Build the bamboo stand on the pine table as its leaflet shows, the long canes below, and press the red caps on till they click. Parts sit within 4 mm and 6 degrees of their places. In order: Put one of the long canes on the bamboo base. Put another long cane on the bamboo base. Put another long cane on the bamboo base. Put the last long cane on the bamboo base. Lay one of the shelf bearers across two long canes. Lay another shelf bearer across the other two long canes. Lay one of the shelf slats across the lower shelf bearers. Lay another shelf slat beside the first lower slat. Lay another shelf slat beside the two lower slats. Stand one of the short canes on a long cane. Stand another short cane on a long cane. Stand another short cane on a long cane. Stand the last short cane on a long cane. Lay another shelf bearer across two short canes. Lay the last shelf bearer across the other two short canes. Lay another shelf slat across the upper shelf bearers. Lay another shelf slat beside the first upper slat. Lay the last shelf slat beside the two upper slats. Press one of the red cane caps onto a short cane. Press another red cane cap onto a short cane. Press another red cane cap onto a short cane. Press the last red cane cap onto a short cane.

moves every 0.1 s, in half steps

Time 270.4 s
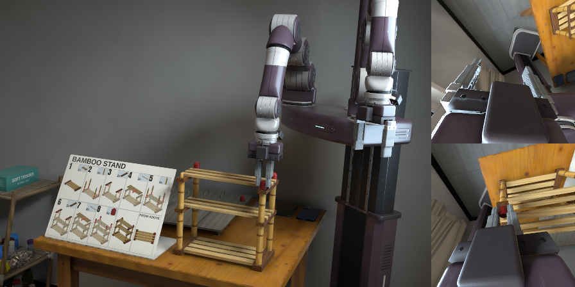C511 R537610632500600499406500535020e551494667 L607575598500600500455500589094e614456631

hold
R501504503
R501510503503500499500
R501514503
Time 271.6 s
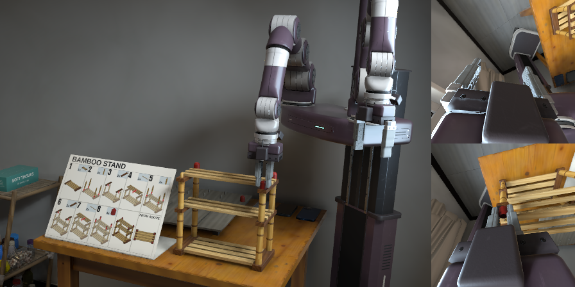C511 R537610632500600500406500535020e551494667 L607575598500600500455500589094e614456632

R500494504
hold
hold
R501502503
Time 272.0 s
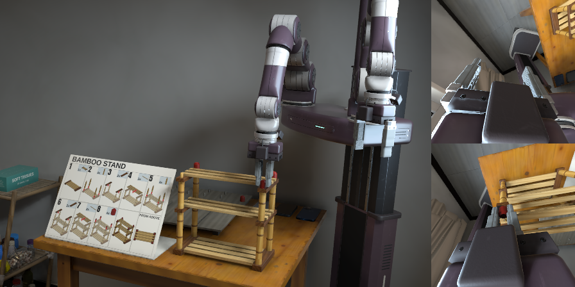C511 R537610632500600500406500535020e551494667 L607575598500600500455500589094e614456632

R501506503500500500521
hold
R501500503
hold
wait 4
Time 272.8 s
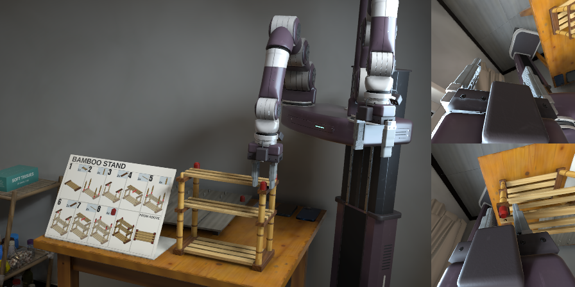C511 R538611632500600500406500535041e551495667 L607575598500600500455500589094e614456631

Re503508510 Le501500498
hold
Re504512517 Le501502498
Re506514517 Le500500496
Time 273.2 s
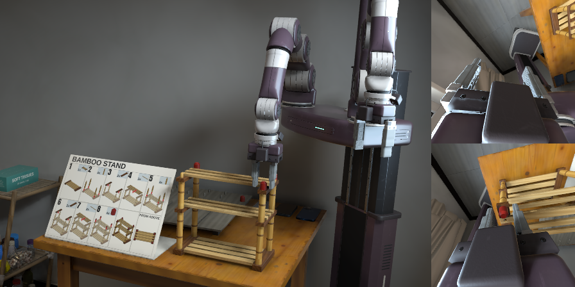C511 R537611632500600500406500535041e552497669 L607574598500600500455500589094e614456632

Re506516519 Le500500494
Re506516517 Le500500494
Re507518520 Le500500494
R501486503
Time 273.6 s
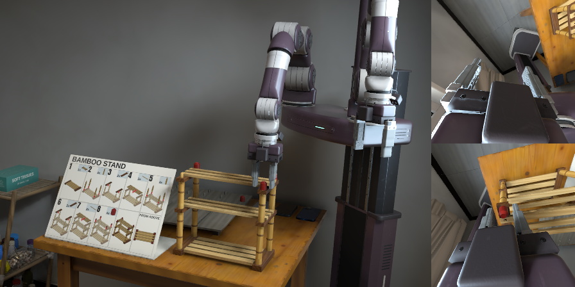C511 R537611632500600500407500535041e553500673 L607575598500600500455500589094e613456631

R501460503
R496450509500502500500
R489458524500504500500
R478478547500508500500e492476533 Le501500498
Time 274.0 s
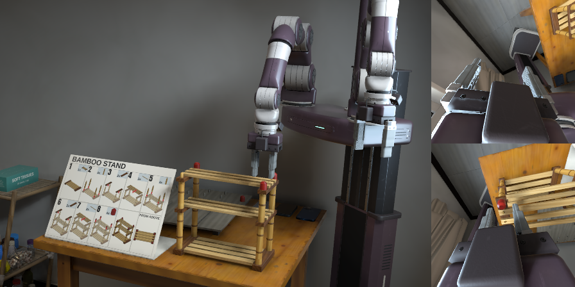C511 R536603634500600500407500537041e554494678 L607575598500600500455500589094e613456631

R466494575500512500500e483480540
R457504593501516503500e476480547
R452506599501518503500
R451508601501518503500
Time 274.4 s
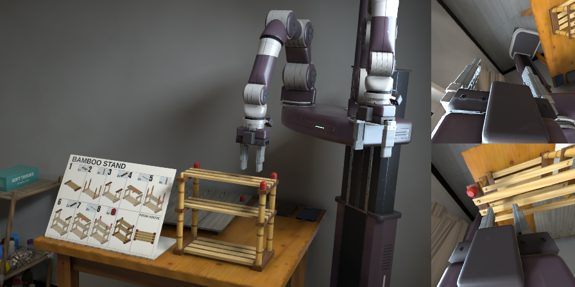C511 R528603652499600500412500547041e549489688 L607575598500600500455500589094e613456630

R451508601501516503500
R451508601501516503500
R451508601500518504500
R451508603500518504500
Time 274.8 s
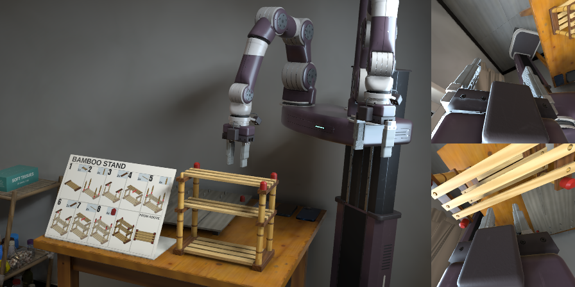C511 R517605673498600499418499558041e542487698 L607575598500600500455500589094e613456630

R451508601501518503500
R449506601501518503500
R449508601503518503500
R451508601503518503500
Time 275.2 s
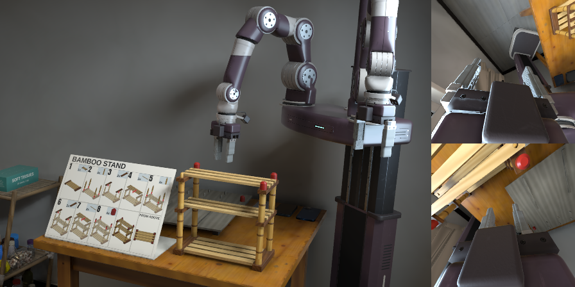C511 R508606692497600499425498567041e535486710 L607574598500600500455500589094e613456630

R451508603501518503500
R453508602500518504500
R457512603502520505500
R461516603502524505500
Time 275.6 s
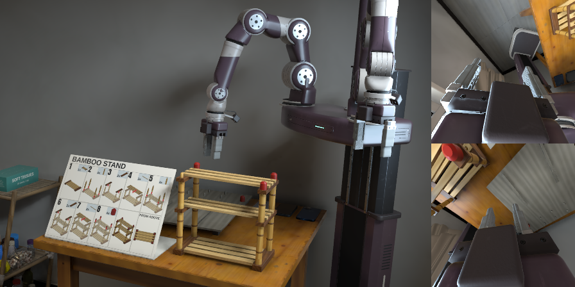C511 R497609717495600499437497577041e528488723 L607574598500600500455500589094e613456630

R469520604502528505500
R481526602502532505500
R495534599502536505500
R507538588502536505500
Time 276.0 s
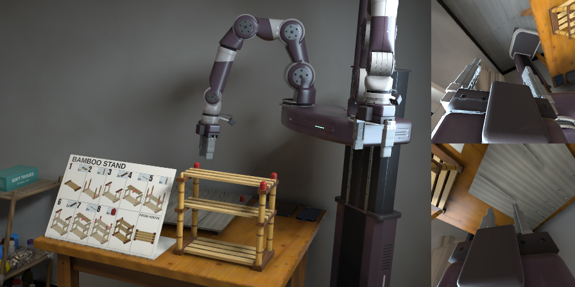C511 R493615738492600501456496590041e523493736 L607574598500600500455500589094e613456630

R521540576500538504500
R531542565500538506500
R538544557502538507500
R540544552502538505500
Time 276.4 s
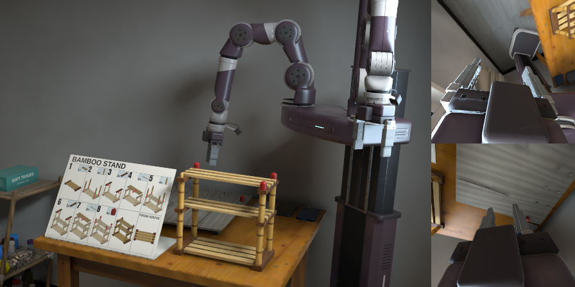C511 R499625752489599503483495598041e523500745 L607574598500600500455500589094e613456630

R543542550500538504500
R545542551500540504500
R543544550500538504500
R537540544500534504500
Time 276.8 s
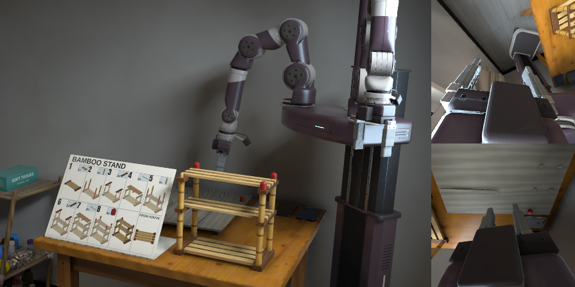C511 R508634762487599506511496599041e533511751 L607574598500600500455500589094e613456630

R530530535499528504500
R525524529500522504500e506520524
R525526529503522503500e502522524
R533532538503528503500e505530532
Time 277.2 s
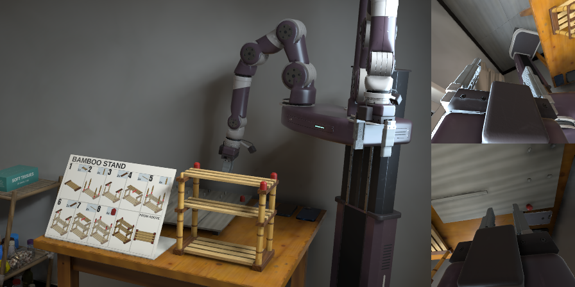C511 R514641769486599508530496595041e535516756 L607574598500600500455500589094e613456630

R543540546500534504500e503534548 Le501502503
R546544547500538504500e499540559
R546544549500538504500e503542559 Le501500498
R546546547500538504500
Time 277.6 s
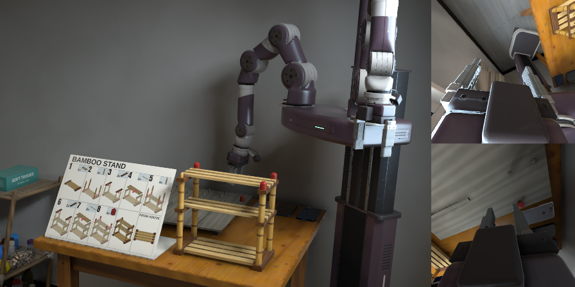C511 R523650779485598512554498584041e536524768 L607574598500600500455500589094e614456631

R545544545500538504500
R539536538501532503500
R529528530501524503500
R517516517502514501500
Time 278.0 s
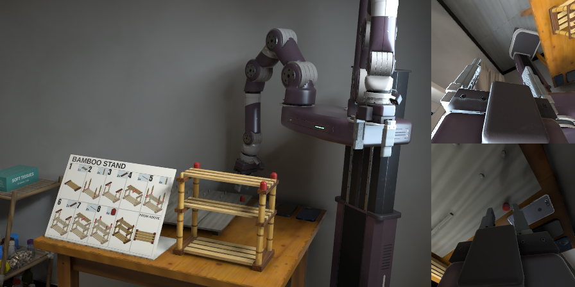C511 R532659787485598514572501569041e542533776 L607574599500600500455500589094e614456631

hold
hold
hold
hold
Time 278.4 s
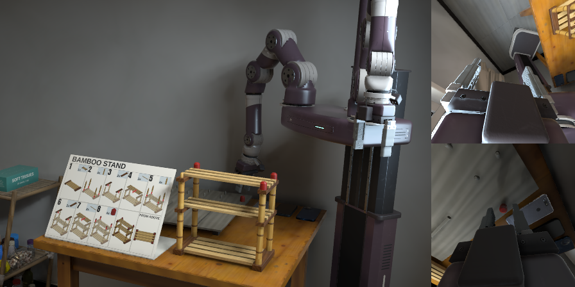C511 R532659788486598515574500568041e542534776 L607574598500600500455500589094e614456631

hold
hold
hold
R499506497501500503500
R497512497
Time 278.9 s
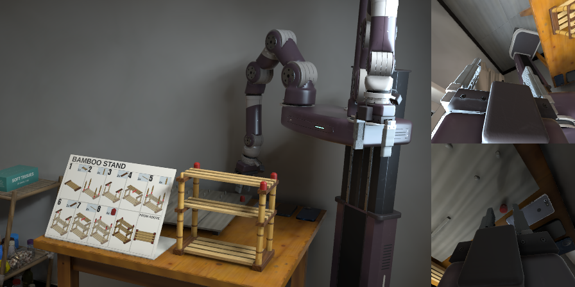C511 R532660788485598516574500568041e542534776 L607574598500600500455500589094e614456631

R499518497
R500520500
R500530500
R500536500
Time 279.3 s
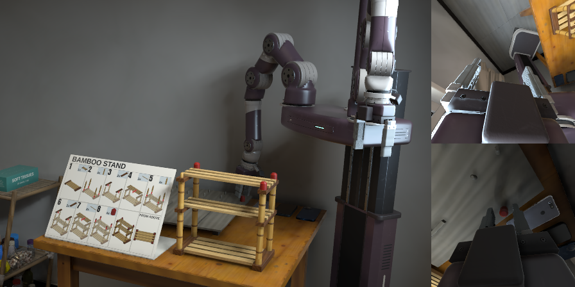C511 R532666788485598516574500568041e542540776 L607574598500600500455500589094e614456631

R500528500
R500514500
hold
hold
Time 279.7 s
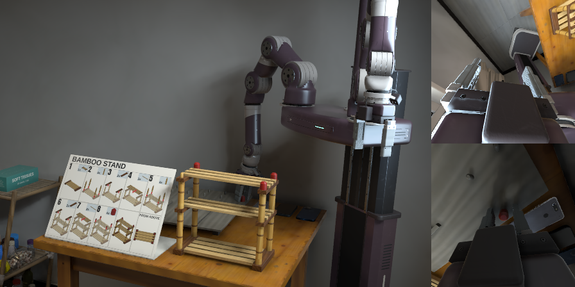C511 R532669788485598516574500568041e542544777 L607574599500600500455500589094e614456631

R501498498500500500460
hold
hold
hold
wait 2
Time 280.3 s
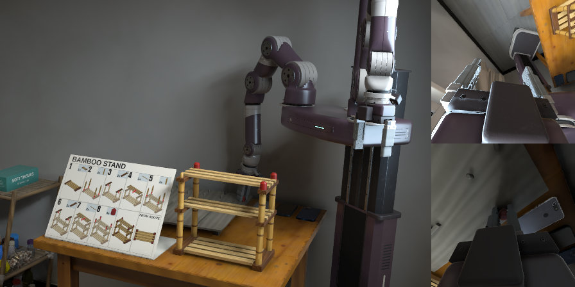C511 R532669788485598516574500568020e541544776 L607574598500600500455500589094e614456631

R500474500
R500444500
R499420497
R497408490500496500500
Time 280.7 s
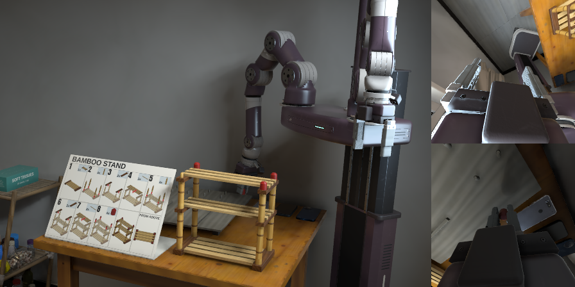C511 R532659788485598516574500568020e542533776 L607574599500600500455501589094e614456631

R488408470500488500500e487410482 Le501500498
R477416447500480500500e476418467 Le501500496
R467430428498472499500
R463444416498466499500
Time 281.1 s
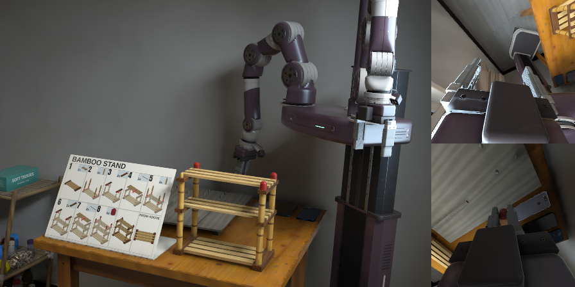C511 R527641778483597515564499577020e537515768 L607574599500600500455500589094e613456630

R462450409498464499500
R461452406497464501500
R461454406497464501500
R461454406497462501500
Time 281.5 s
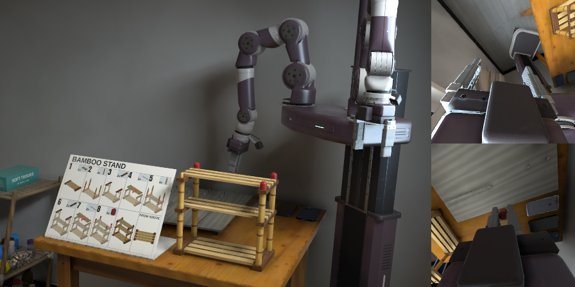C511 R520632761481597511544499590020e532505751 L607574598500600500455501589094e613456630

R460454408498462499500
R460454408496462499500
R461454406496464499500
R461454406496464500500
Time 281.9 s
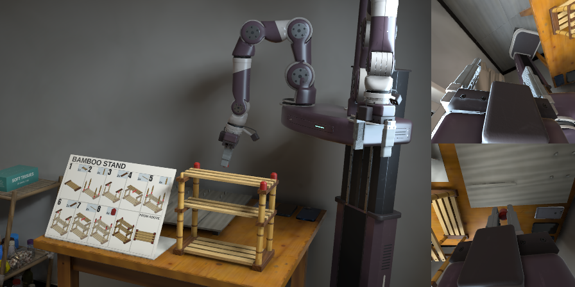C511 R510621739479598505515499599020e531495735 L607574598500600500455500589094e613456630

R461454406497462501500
R461454406498462499500
R459454404496462499500
R457456403496462499500
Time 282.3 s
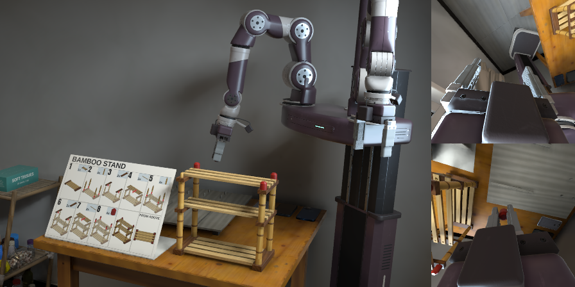C511 R501611719478598498488499599020e530488724 L607574598500600500455500589094e613456630

R458460401498464499500
R457464398498464499500
R457470398498462499500e471480442 Le499500502
R455474398500462500500e468486439 Le499500504
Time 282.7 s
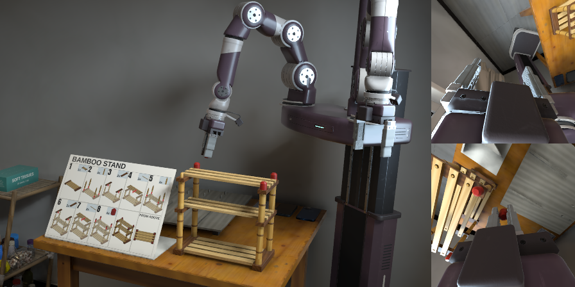C511 R492604699480598492462500592020e524482711 L607574598500600500455500589094e614456631

R458484397498464499500
R456488396497464501500
R458494397497464501500
R458500397497464501500
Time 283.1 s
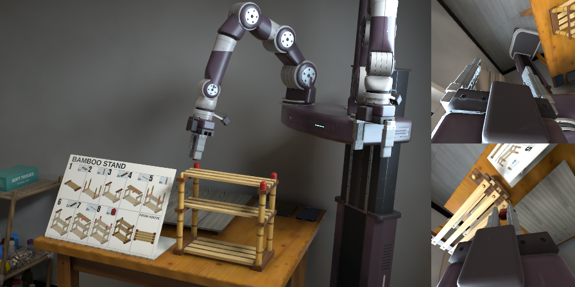C511 R482602677484598487438500579020e521485701 L607575598500600500455500589094e614456631

R459508399498466499500
R459512404498468499500
R466512419497472501500
R476510440497478501500
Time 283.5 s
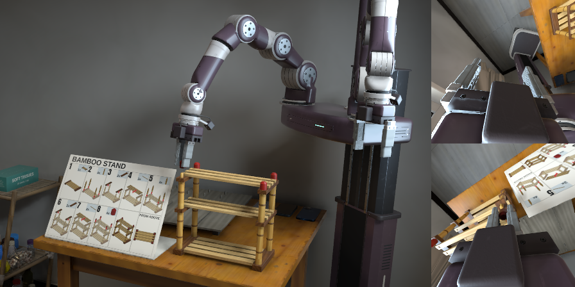C511 R473605657488598484422500563020e518496692 L606575598500600500455500589094e614456631

R490504469
hold
hold
hold
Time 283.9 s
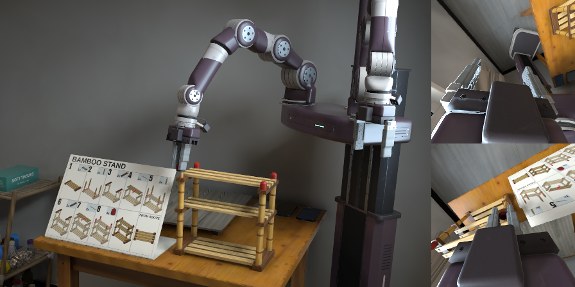C511 R472605653488598483419500559020e517498690 L607575598500600500455500589094e614456631

R499500502
hold
R504500508499500502500
R510500519
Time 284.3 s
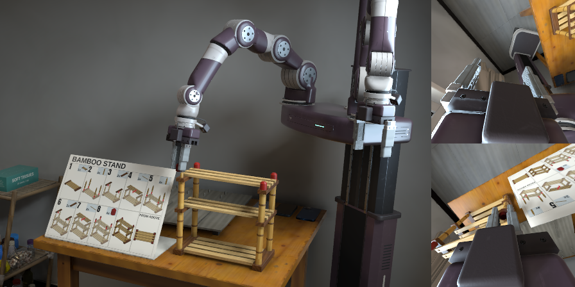C511 R472606653488598483419500559020e517498690 L607575598500600500455500589094e614456631

R511502523
R508504518
R505506510
R502508505
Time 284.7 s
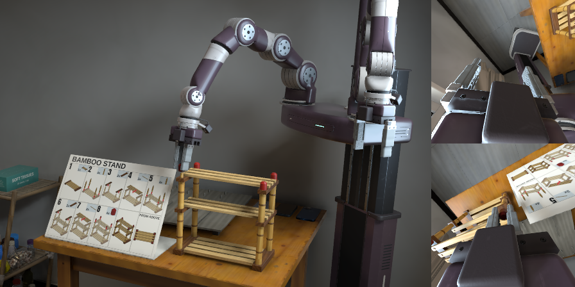C511 R473607656487598483419500559020e517497692 L607574598500600500455500589094e614456631

R501510503
R502512501
R503514503499498502500
R503514503
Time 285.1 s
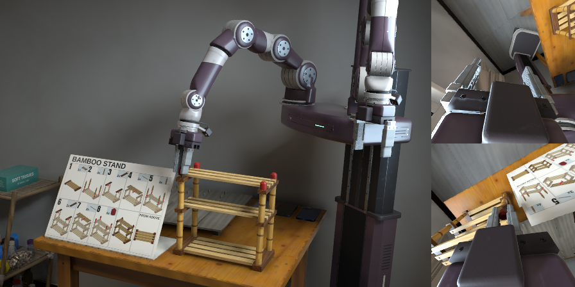C511 R474610656487598483419500558020e517499691 L607575598500600500455500589094e614456631

R501510503
hold
hold
hold
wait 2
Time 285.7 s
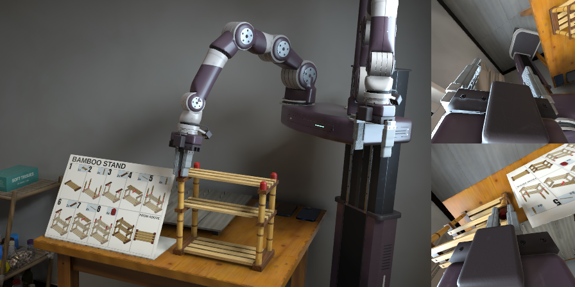C511 R474611656487598482419499558020e516500691 L607575598500600500455500589094e614456631

R502498505
hold
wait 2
R502502501
R502508501
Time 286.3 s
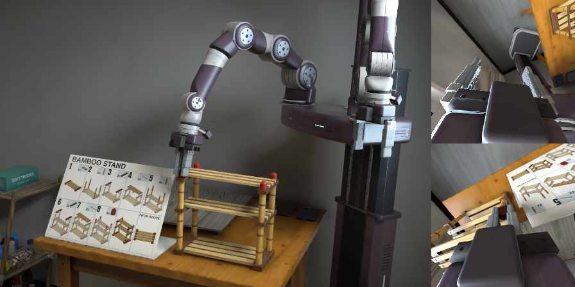C511 R474611656487598482419499558020e516500691 L607575598500600500455500589094e614456631

R501514503
R503520503
R503520503
hold
